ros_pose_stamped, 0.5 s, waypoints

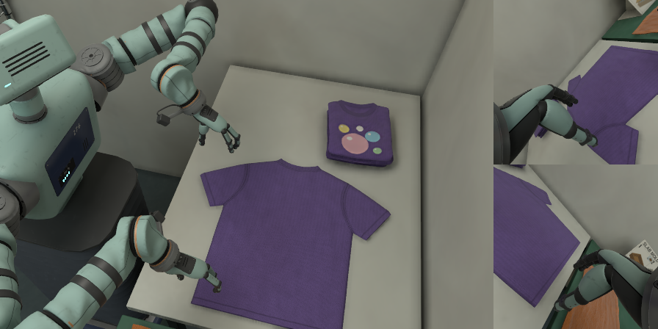R 474 -185 139, 0 0 -100, 100 0 0, 67, tips 13 2 106, 18 79 106, 3 84 105. L 426 129 228, 0 0 -100, -100 0 0, 67, tips 13 -2 106, 18 -80 107, 3 -84 106. Base. Camera 671 -514 1018, -16 60 -79, 97 25 0
right_pose: {position: {x: 0.4739, y: -0.1855, z: 0.1392}, orientation: {x: -0.706, y: -0.709, z: 0.002, w: 0.001}}
right_gripper: {position: 0.0666}
right_thumb: {thumb_x: 0.0128, thumb_y: 0.0022, thumb_z: 0.1061}
right_index: {index_x: 0.0177, index_y: 0.0786, index_z: 0.1063}
right_middle: {middle_x: 0.0035, middle_y: 0.0841, middle_z: 0.1052}
left_pose: {position: {x: 0.4258, y: 0.1286, z: 0.2279}, orientation: {x: 0.707, y: -0.707, z: 0.000, w: 0.000}}
left_gripper: {position: 0.0672}
left_thumb: {thumb_x: 0.0129, thumb_y: -0.0022, thumb_z: 0.1064}
left_index: {index_x: 0.0177, index_y: -0.0796, index_z: 0.1067}
left_middle: {middle_x: 0.0035, middle_y: -0.0843, middle_z: 0.1055}
base: {forward: 0.0000, left: 0.0000, turn_left: 0.000}

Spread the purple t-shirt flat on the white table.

right_pose: {position: {x: 0.4746, y: -0.1809, z: 0.0913}, orientation: {x: -0.706, y: -0.708, z: -0.001, w: -0.001}}
right_gripper: {position: 0.0566}
right_thumb: {thumb_x: 0.0129, thumb_y: 0.0038, thumb_z: 0.1043}
right_index: {index_x: 0.0177, index_y: 0.0729, index_z: 0.1055}
right_middle: {middle_x: 0.0035, middle_y: 0.0732, middle_z: 0.1052}
left_pose: {position: {x: 0.4119, y: 0.1375, z: 0.1425}, orientation: {x: 0.707, y: -0.707, z: -0.001, w: 0.000}}
left_gripper: {position: 0.0573}
left_thumb: {thumb_x: 0.0129, thumb_y: -0.0046, thumb_z: 0.1045}
left_index: {index_x: 0.0177, index_y: -0.0730, index_z: 0.1053}
left_middle: {middle_x: 0.0035, middle_y: -0.0736, middle_z: 0.1053}
